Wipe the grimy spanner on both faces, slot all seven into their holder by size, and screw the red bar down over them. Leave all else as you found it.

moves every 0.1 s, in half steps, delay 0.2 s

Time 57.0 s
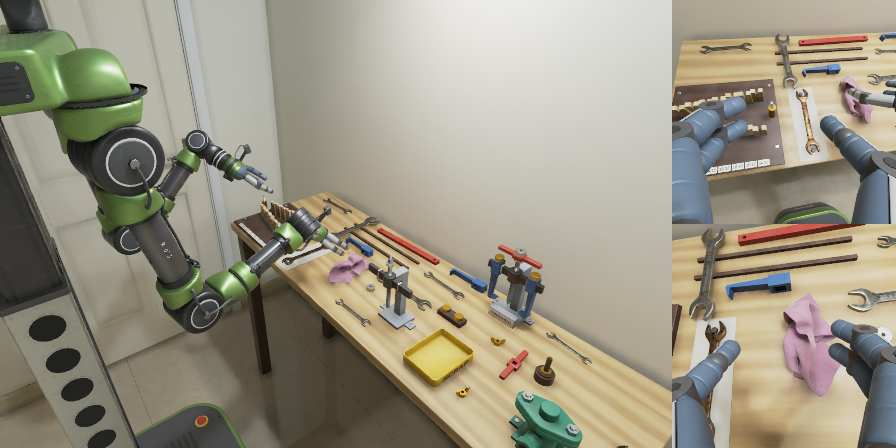C530 R493682527562563548560502420077t500453646i512547647m488546647e410657426 L434645564570564532542500409057t500537646i512462647m488464647e339658510

Rt500506500i500495500m500495500 Lt500488500i500512500m500512500
Rt500515498i500488499m500488499 Lt500489500i500513500m500512500
Rt500500499i500499500m500499500 Lt500494499i500505499m500505499
Rt500496500m500503500 Lt500497500i500503500m500503500
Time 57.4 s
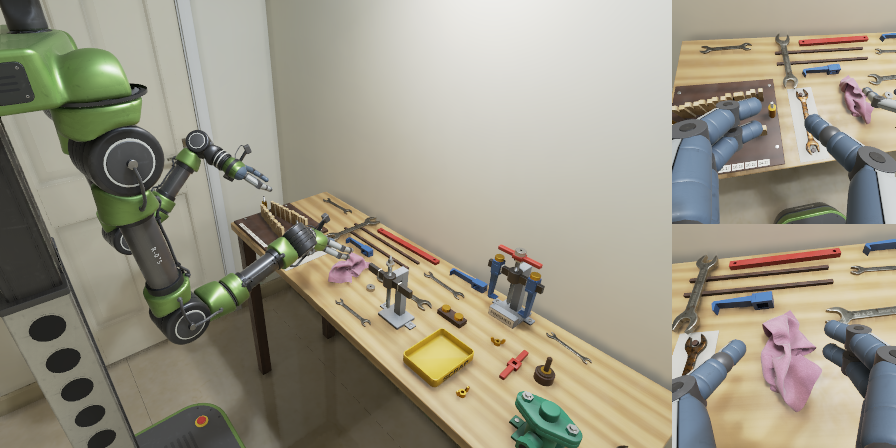C530 R495682525566557549560500420063t500460645i512541647m488540646e407658423 L434645564570564532542500409031t500524646i512475647m488477647e339658510

Lt500495499i500504499m500504499
Lt500488496i500510497m500509497
R500502500t500505500i500496500m500495500 Lt500497499i500503499m500503499
R503516504t500505500m500495500 Lt500503501i500499501m500498501
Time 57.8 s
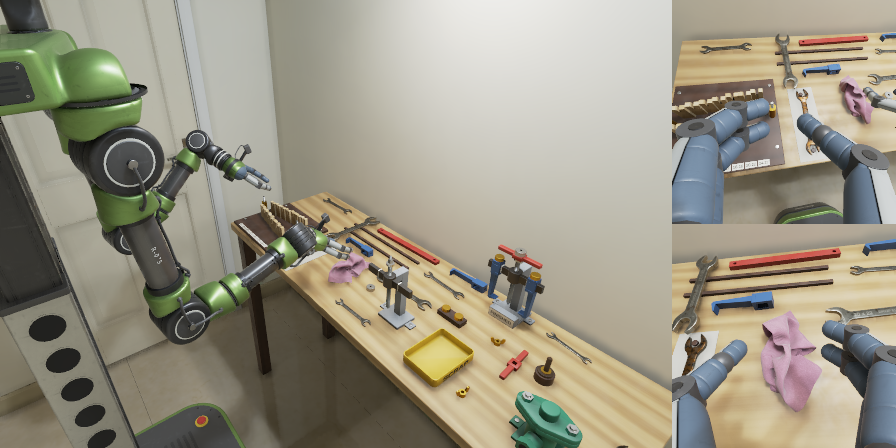C530 R495682525566557549559500420069t500457645i512543647m488542646e407658423 L434645564570564532542500409018t500517644i512482646m488483646e339658510

R507532507t500505500i500495500m500495500
R514556512t500505500i500495500m500495500
R519572515t500505500i500495500m500495500
R521584517t500505500i500495500m500495500
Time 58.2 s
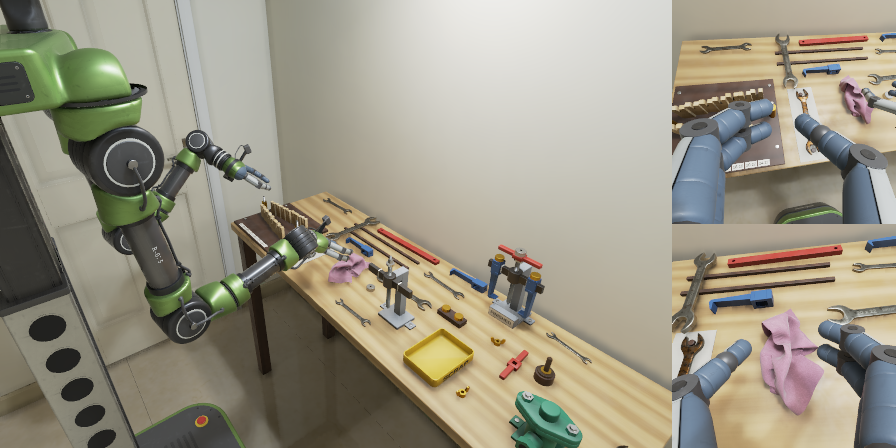C530 R496686526566557549560500420057t500463645i512537647m488537646e408658424 L434645564570564532542500409021t500519645i512481647m488481646e339658510

R521582517502502500500t500505500i500495500m500495500
R517570513t500505500i500495500m500495500
R514554510t500505500i500494500m500495500
R507532505500500500500t500505500i500494500m500495500
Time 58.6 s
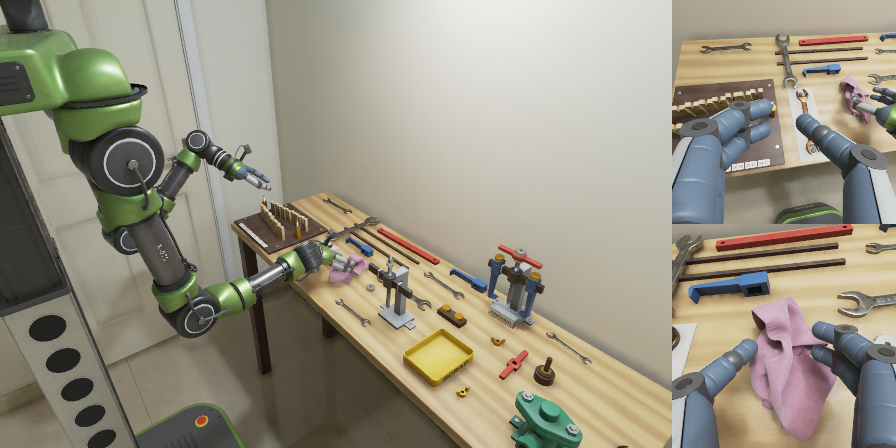C530 R500700529566557548559500419046t500469645i512532647m488531647e412657428 L434645564570564532542500409022t500519645i512481647m488481647e339658510

Rt500505500i500494500m500495500
Rt500505500i500494500m500495500
Rt500505500i500494500m500495500
Rt500505500i500494500m500495500
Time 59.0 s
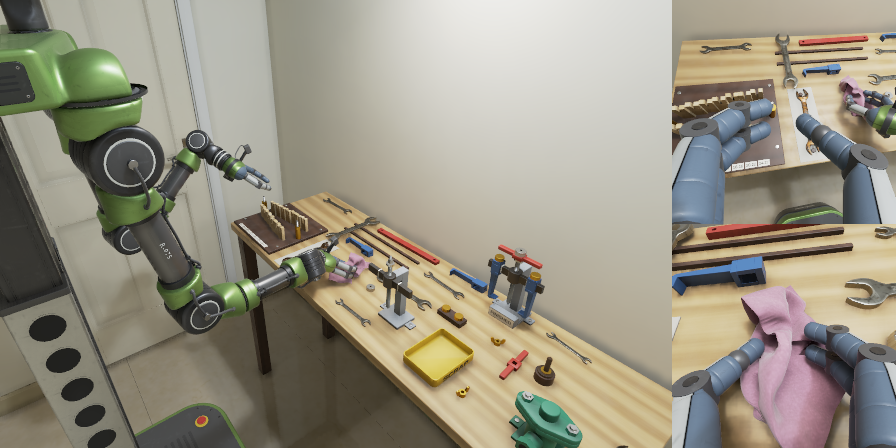C530 R501704530566557548559500419031t500475645i512524647m488524647e413656429 L434645564570564532542500409022t500519645i512481647m488481647e339658510

Rt500505500i500494500m500495500
Rt500505500i500494500m500495500
Rt500505500i500494500m500495500
Rt500505500i500494500m500495500
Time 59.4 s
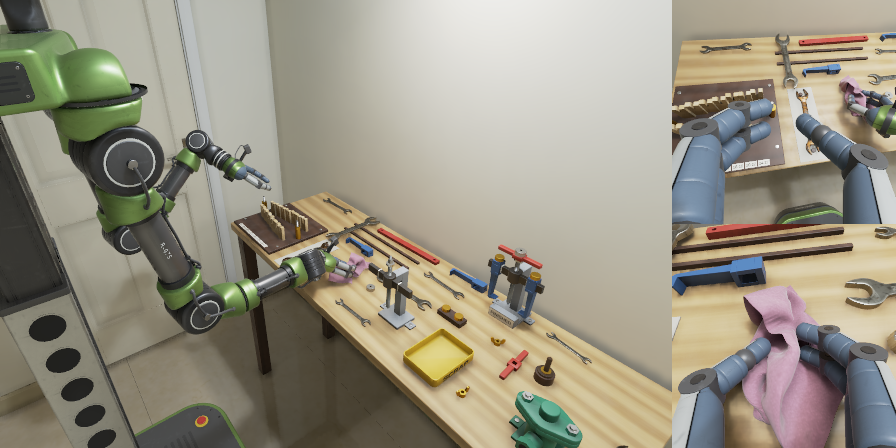C530 R501704530566557548559500419019t500482645i512517647m488519647e413656429 L434645564570564532542500409022t500519645i512481647m488481647e339658510

Rt500505500i500494499m500495500
Rt500505500i500494499m500495500
Rt500505500i500494500m500495500
Rt500505500m500495500
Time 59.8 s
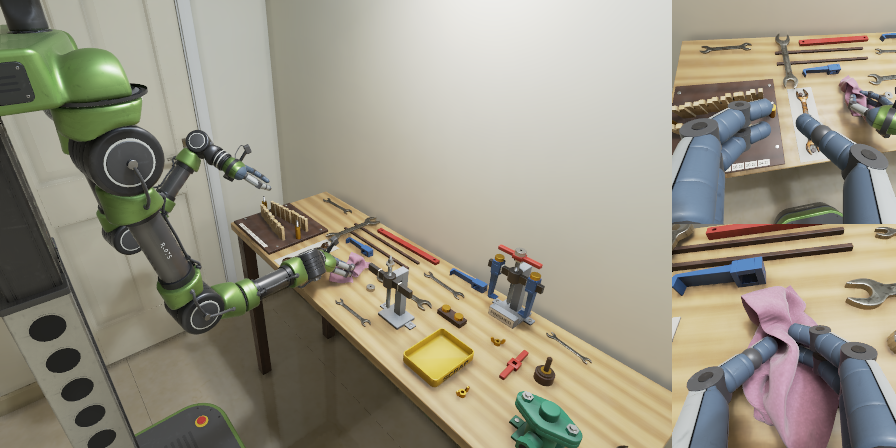C530 R501704530566557548559500419007t500488645i512510646m488513647e413656429 L434645564570564532542500409022t500519645i512481647m488481647e339658510

Rt500505500i500495500m500495500
Rt500505500i500494500m500495500
R500496498t500505500i500494500m500494500
R500480498t500505500m500494500
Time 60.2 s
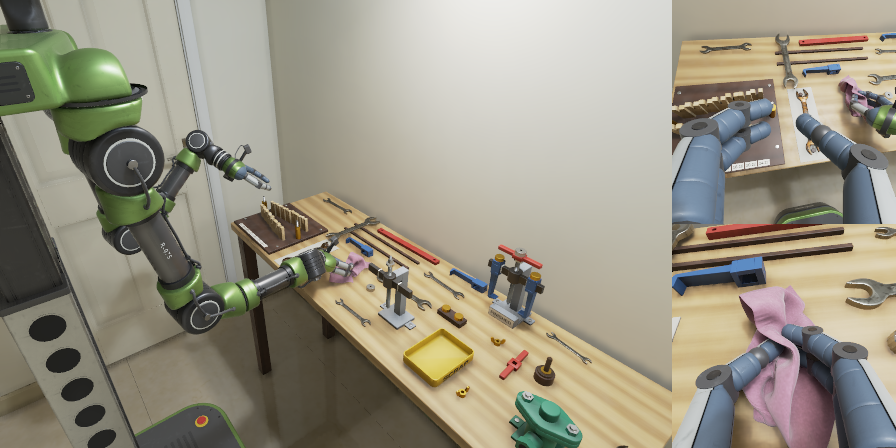C530 R501704530566557548559500419000t500492646i512505647m488508647e413656429 L434645564570564532542500409022t500519645i512481647m488481647e339658510

R498458498t500506500i500495499m500494500
R498434498t500508496i500491496m500494497
R498420498t500521488i500481491m500484492
R500422498t500532478i500472483m500475485
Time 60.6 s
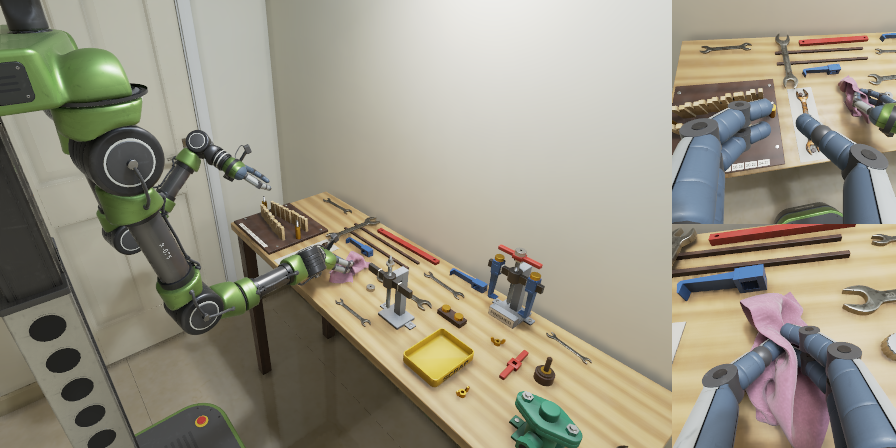C530 R501699530566557548559500419000t500493647i512506649m488505648e413657429 L434645564570564532542500409022t500519645i512481647m488481647e339658510

R500434498t500535476i500470482m500473484
R500458498
hold
hold
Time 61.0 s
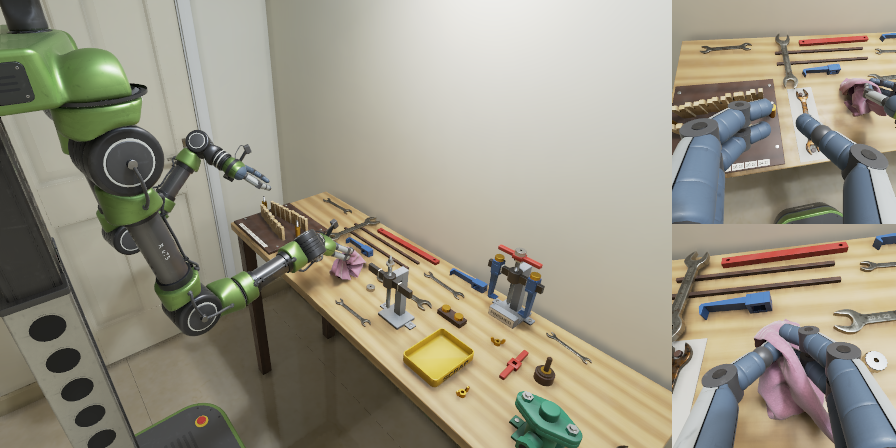C530 R501688530566557548559500419000t500494646i512504648m488504647e412657428 L434645564570564532542500409022t500519645i512481647m488481647e339658510

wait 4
R498500500
hold
hold
hold
R485502517
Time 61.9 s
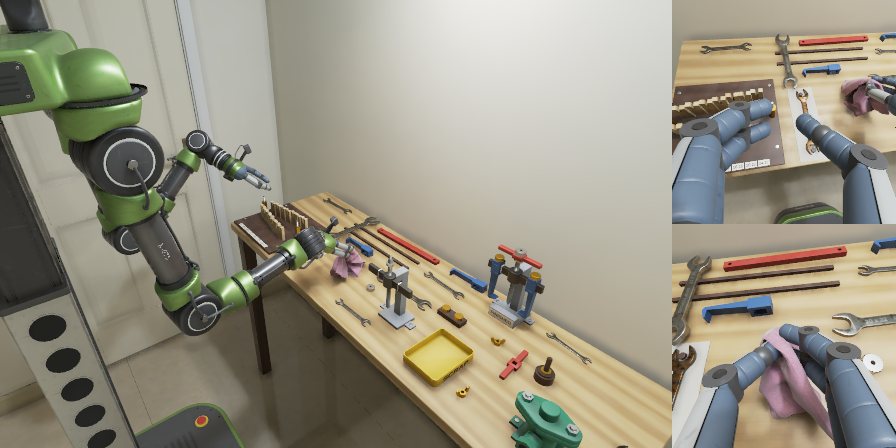C530 R501687530566557548559500419000t500494646i512504648m488504647e412657428 L434645564570564532542500409022t500519645i512481647m488481647e339658510

R470504536
R448510562500502500500
R433514581
R423520595500504500500
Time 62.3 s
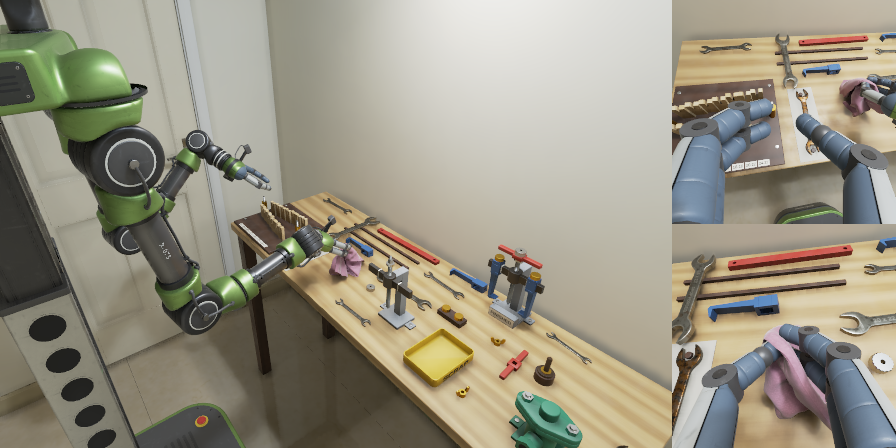C530 R497688535566557548559500419000t500494646i512504648m488504647e412657430 L434645564570564532542500409022t500519645i512481647m488481647e339658510

R420526601
R420540599
R427550594
R440554576
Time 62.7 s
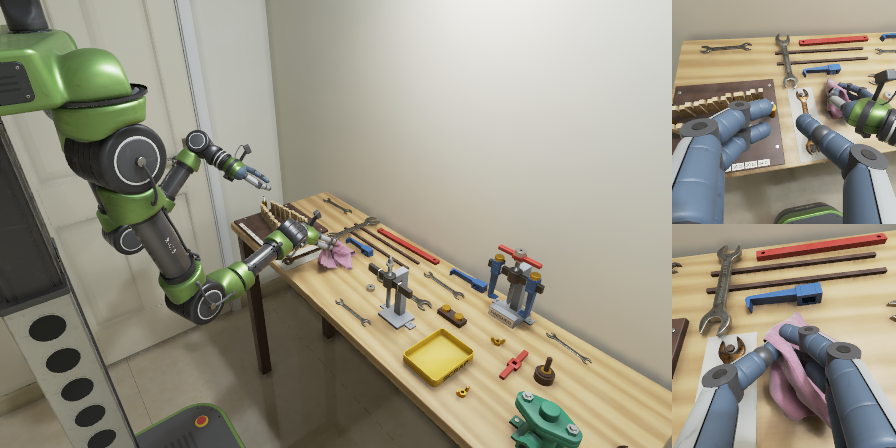C530 R483694554567557547557500418000t500494646i512504648m488504647e413655437 L434645564570564532542500409022t500519645i512481647m488481647e339658510

R458552558
R485540543
R513526536
R536508530
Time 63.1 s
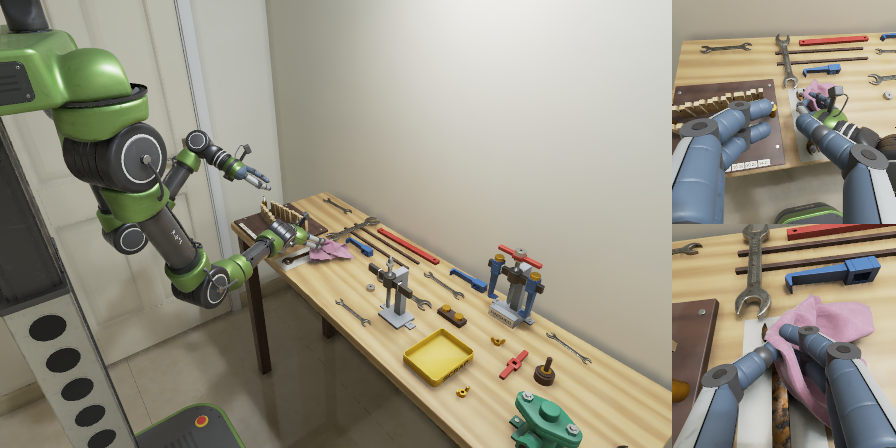C530 R477702564567557547557500418000t500494646i512504648m488504647e414653446 L434645564570564532542500409022t500519645i512481647m488481647e339658510

R549498524
R554496521
R566496529
R549508524
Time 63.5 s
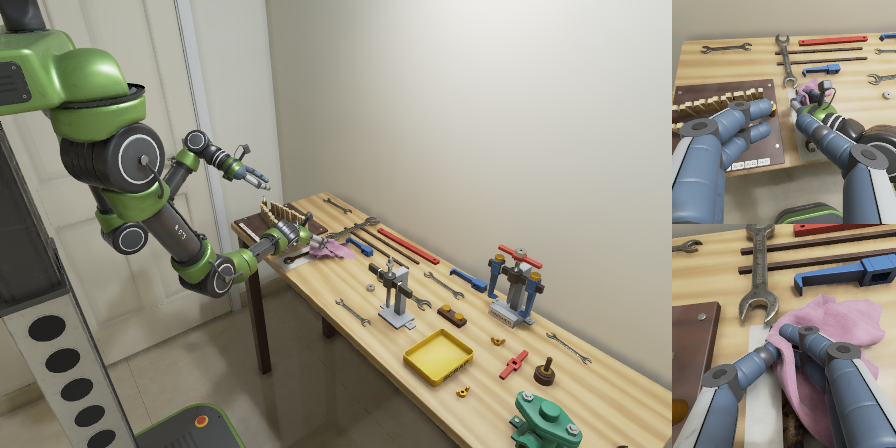C530 R484702569567557547557500418000t500495646i512504648m488503646e418650452 L433645563570564532542500409022t500519645i512481647m488481647e339658510

R520510509
R484506491
R459506477
R444506471
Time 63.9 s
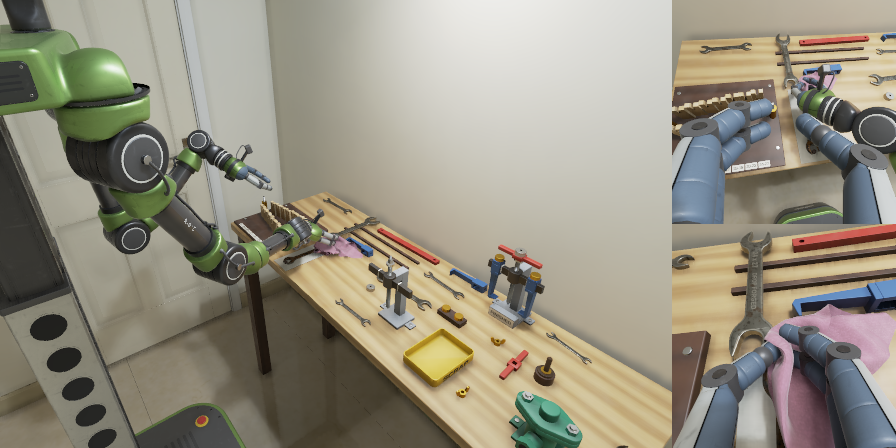C530 R488703571567557547557500418000t500495646i512504648m488503646e422647457 L434645564570564532542500409022t500519645i512481647m488481647e339658510

R437508466
R424508461
R408510449m500471482
R398512441t500529479m500467480
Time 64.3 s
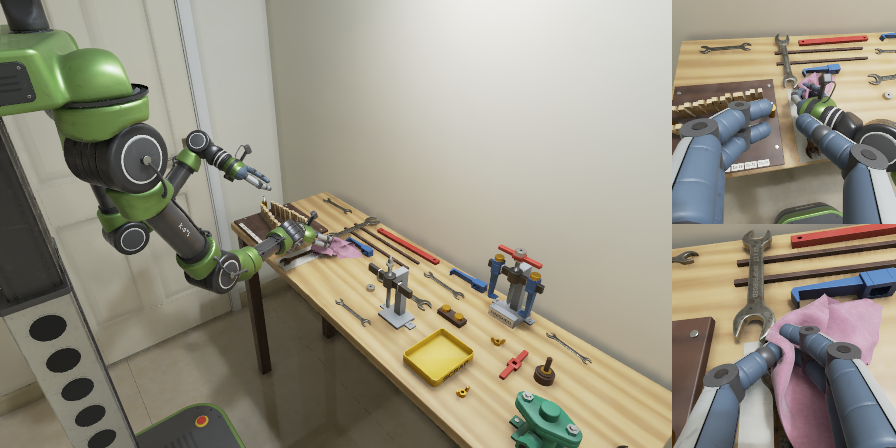C530 R481702566569555547557500418000t500500644i512506649m488511650e417650450 L436645564570564532541500409022t500519645i512481647m488481647e339658510

R398510443t500526481
R413504444t500524483i500470483m500470483
R417508444t500525482m500470482
R417508442i500469482
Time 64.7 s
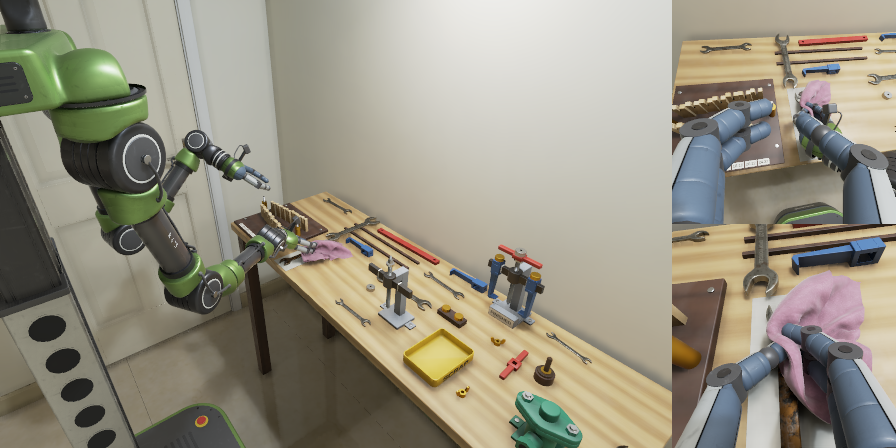C530 R465703557568556547557499418000t500501643i512507649m488509649e409655438 L434645564570564532542500409022t500519645i512481647m488481647e339658510

R417508442t500526481i500468482m500468481
R424506440t500526480i500468481
R438506446
R461504462
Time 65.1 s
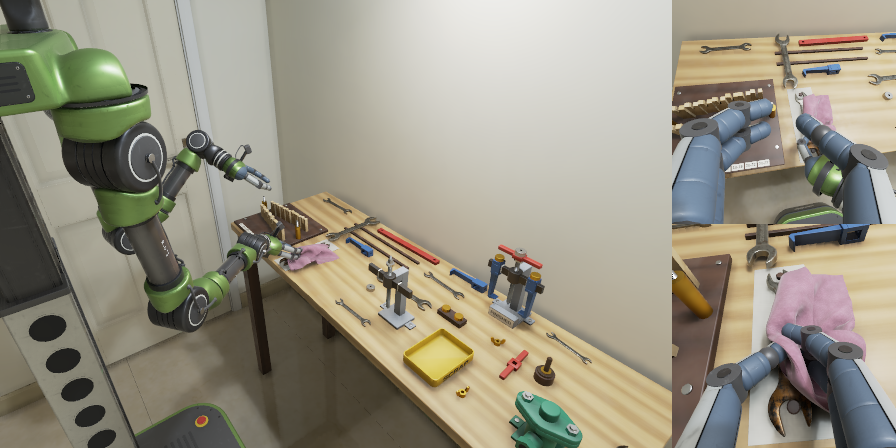C530 R454703549568557547557500418000t500501643i512507649m488508649e404658426 L435645564570564532542500409022t500519645i512481647m488481647e339658510

R484506478
R507508503
R524510520
R543510537
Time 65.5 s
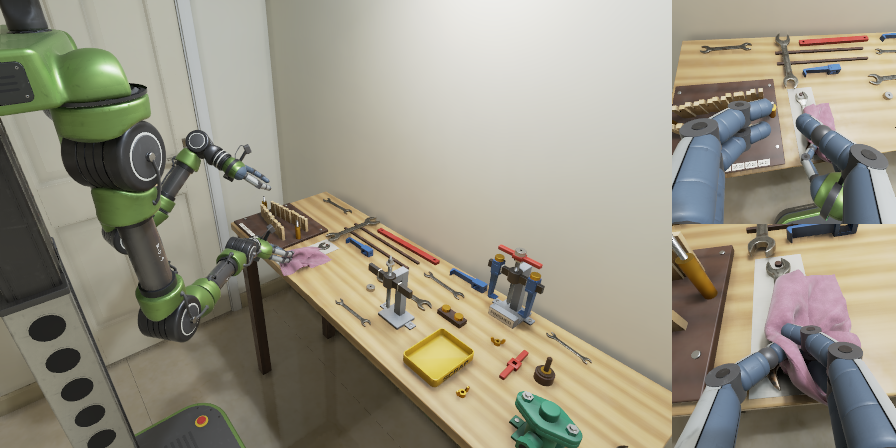C530 R451702547568556547557500418000t500500643i512506648m488507649e402658422 L434645564570564532542500409022t500519645i512481647m488481647e339658510

R557510547t500526481i500469482m500470482
R566508553t500526482i500470483
R573508556t500526481i500469482
R575508556t500527481m500469482
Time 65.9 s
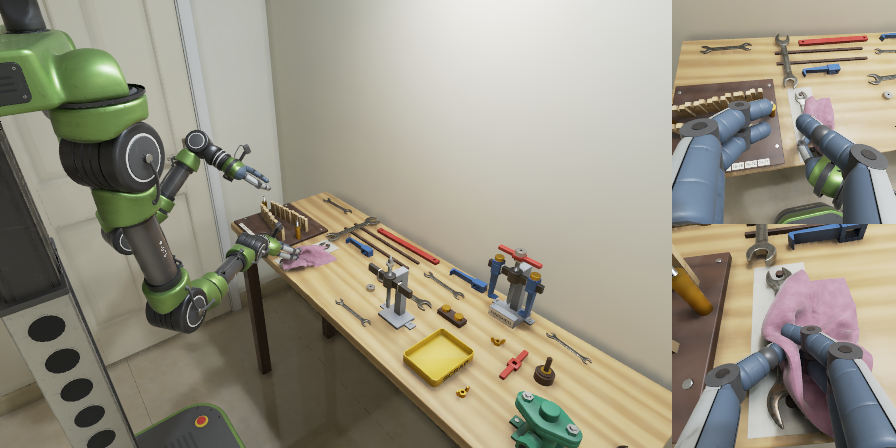C530 R459703553568557547557500418000t500500643i512506648m488508649e406657431 L434645564570564532542500409022t500519645i512481647m488481647e339658510

R575506556
R575506554
R572506552
R569500543
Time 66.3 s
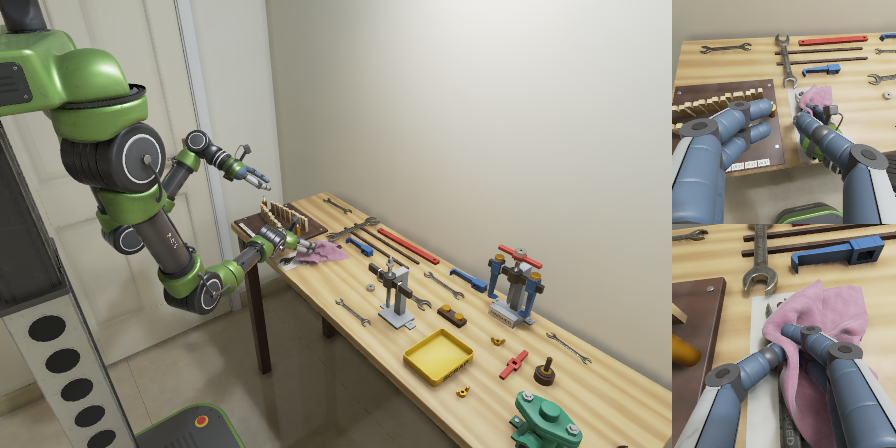C530 R474703563568557547557500418000t500500643i512506648m488508649e412654444 L434645564570564532542500409022t500519645i512481647m488481647e339658510

R563496534
R559496526
R558498530t500524484i500471484m500472485
R539504526t500522485i500473485m500473485
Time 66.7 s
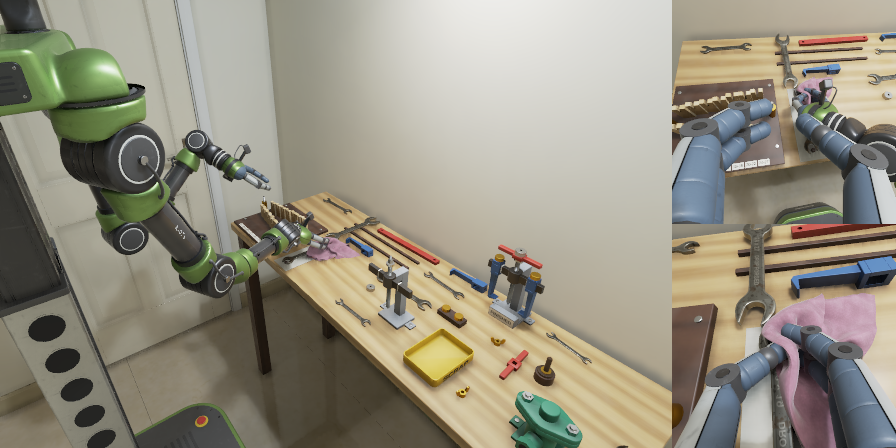C530 R485702568567557546557500418000t500500643i512506648m488507648e419649453 L434645563570564532542500409022t500519645i512481647m488481647e339658510

R516508509t500523485i500472485
R484504491t500524484i500472484m500472484
R460500481i500471483
R442500472t500525483i500470483m500471484
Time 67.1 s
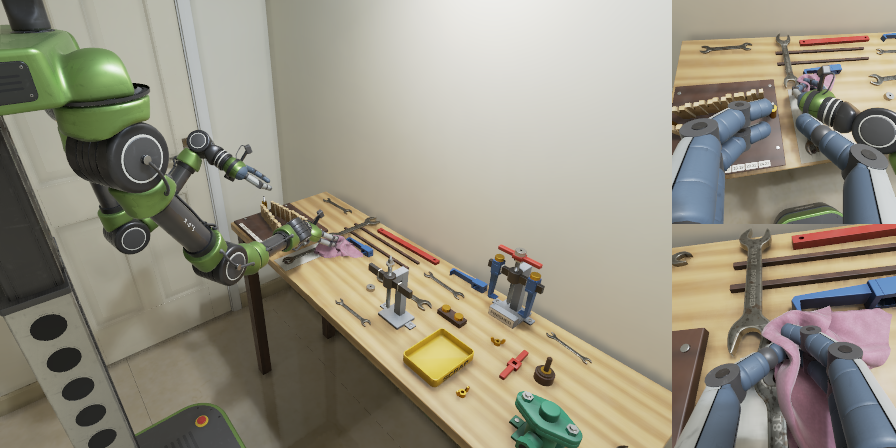C530 R488703571567557547557500418000t500500643i512506648m488508648e422647457 L435645565570564532542500409022t500519645i512481647m488481647e339658510

R431506468t500526482m500470483
R424510461i500469482
R410510453t500527481m500468481
R401512444
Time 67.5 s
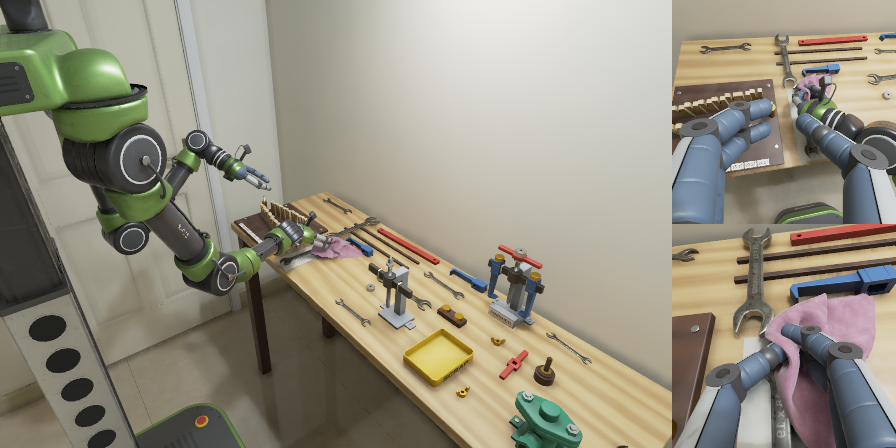C530 R481702566569556547557499418000t500501643i512506648m488510650e416651449 L435645564570564532541500409022t500519645i512481647m488481647e339658510

R407504445t500526482
R411506443t500525483i500470483m500470483
R415508442t500525482i500469482m500470482
R415508442t500526481m500469481
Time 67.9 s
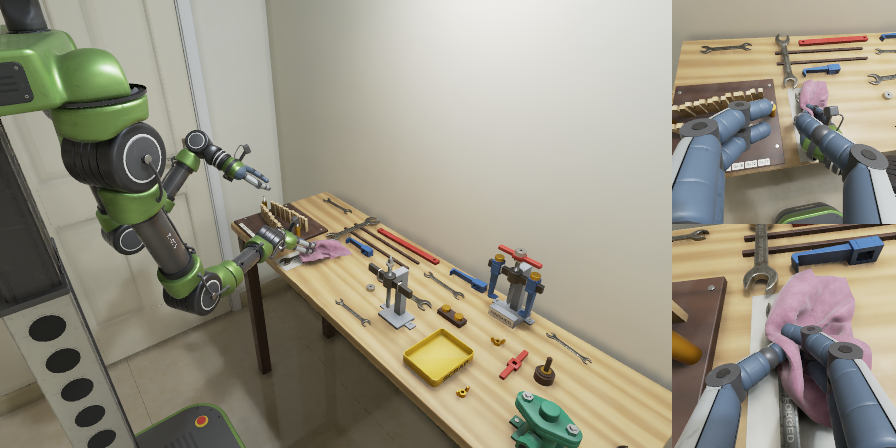C530 R464703556568556547557499418000t500501643i512506648m488508649e408656437 L434645564570564532542500409022t500519645i512481647m488481647e339658510

R418508441i500468482
R427508442
R444506449m500469481
R473504472
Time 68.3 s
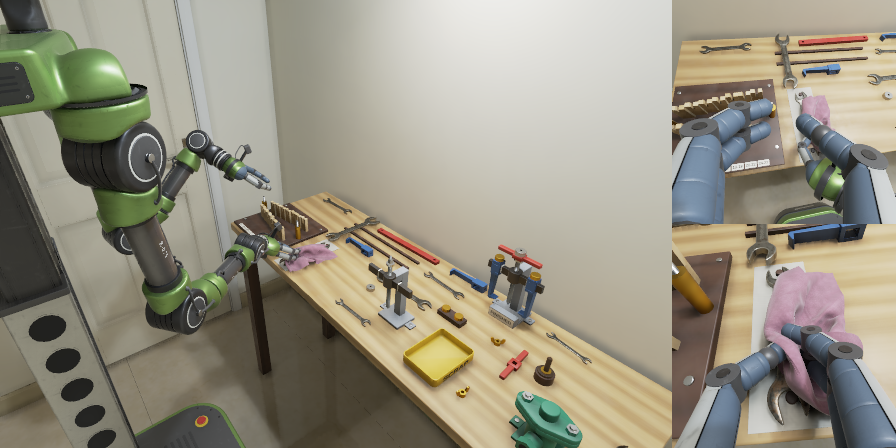C530 R453703548568557547557500418000t500501643i512506648m488508649e403658425 L434645564570564532542500409022t500519645i512481647m488481647e339658510

R499504496
R518508519
R535510536
R555510549
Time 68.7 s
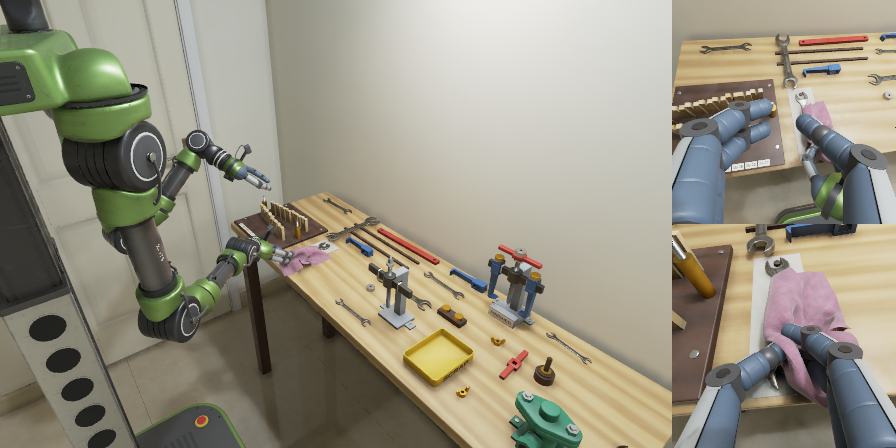C530 R451702546568557547557500418000t500500643i512506648m488507649e403658423 L434645564570564532542500409022t500519645i512481647m488481647e339658510

R569508555
R576506560
R580506561
R580506561
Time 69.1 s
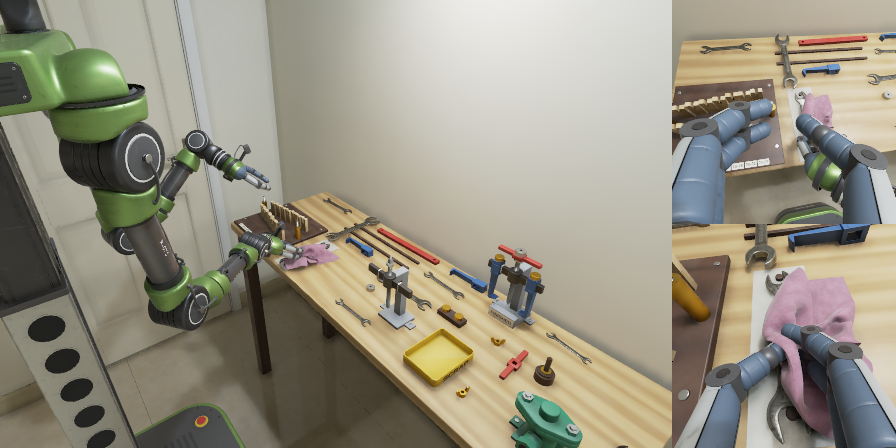C530 R462703554568557547557500418000t500501643i512506648m488508649e407656434 L434645564570564532542500409022t500519645i512481647m488481647e339658510

R571506555
R529506523
R480506489
R440506460
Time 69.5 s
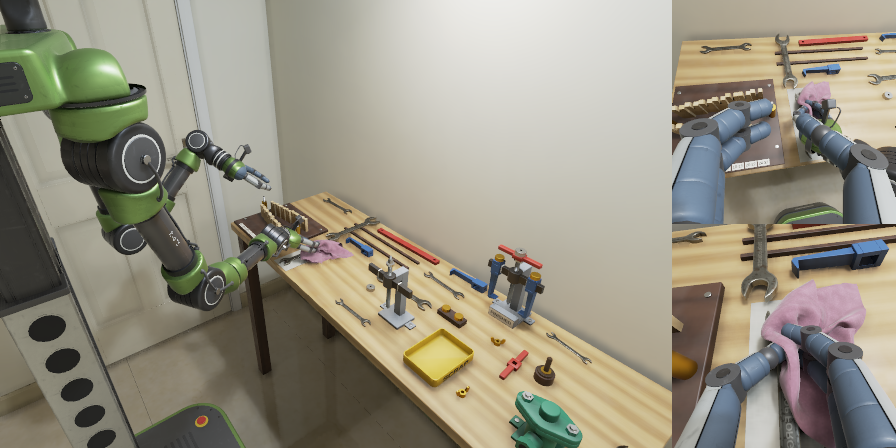C530 R474703563568557547557500418000t500501643i512506648m488508649e413653445 L434645564570564532542500409022t500519645i512481647m488481647e339658510

R419506445
R412506440
R415506444
R438506460
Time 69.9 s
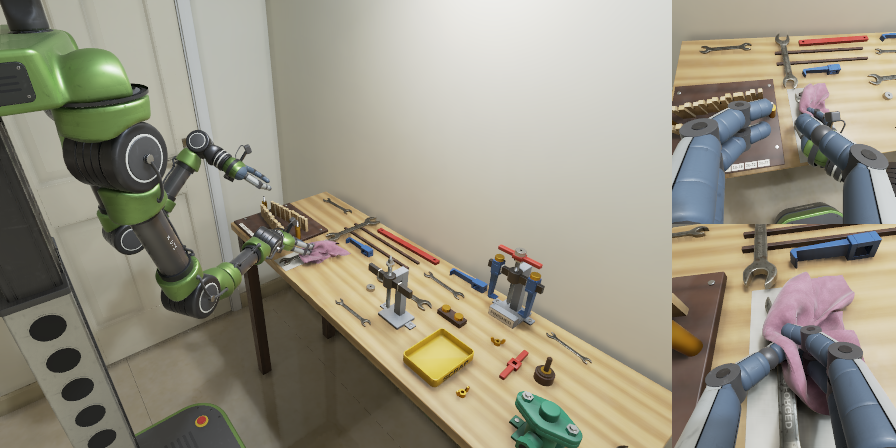C530 R464703556568557547557500418000t500501643i512506648m488508649e407656435 L434645564570564532542500409022t500519645i512481647m488481647e339658510

R464506478
hold
hold
hold
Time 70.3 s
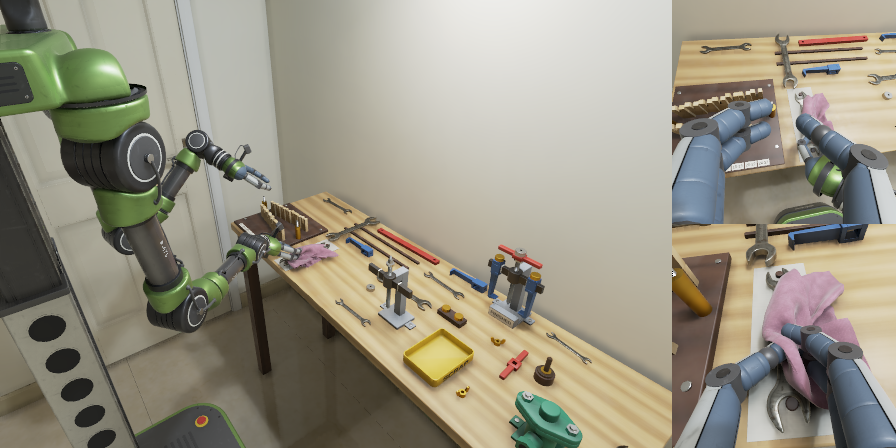C530 R457703551568557547557500418000t500501643i512506648m488508649e405657429 L435645564570564532542500409022t500519645i512481647m488481647e339658510

hold
R468506481
R447506465
R433504453
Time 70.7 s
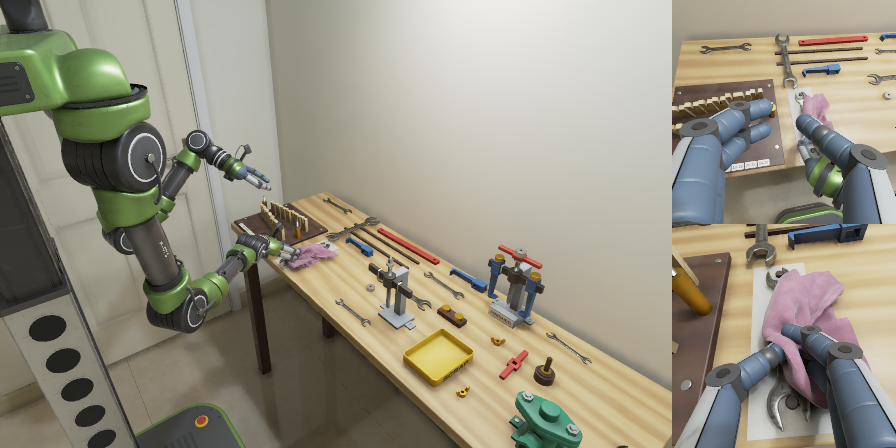C530 R455703550568557547557499418000t500501643i512506648m488508649e404657428 L435645564570564532542500409022t500519645i512481647m488481647e339658510

R437500454
R449478464
R457450473m500467480
R469412487
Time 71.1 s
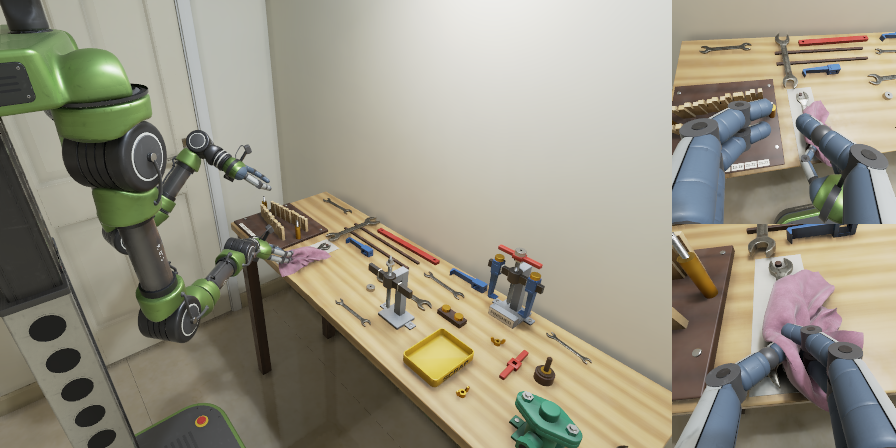C530 R448702544568556547557499418000t500501643i512506648m488509650e402658420 L436646564570564532542500409022t500519645i512481647m488481647e339658510

R504380509
R545382525
R576394527
R602420512
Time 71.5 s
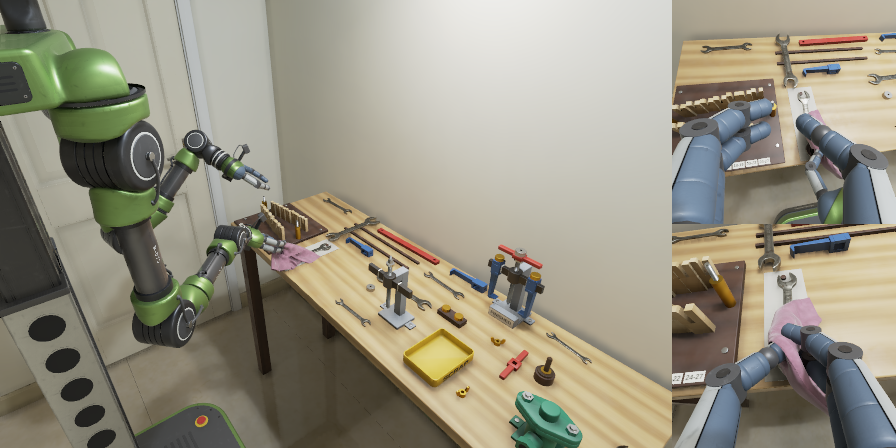C530 R447685545567557547558500418000t500501643i512506649m488507649e402658420 L433645564570564532542500409022t500519645i512481647m488481647e339658510

R618448487
R625476462
R627492447
R626504441500498498500
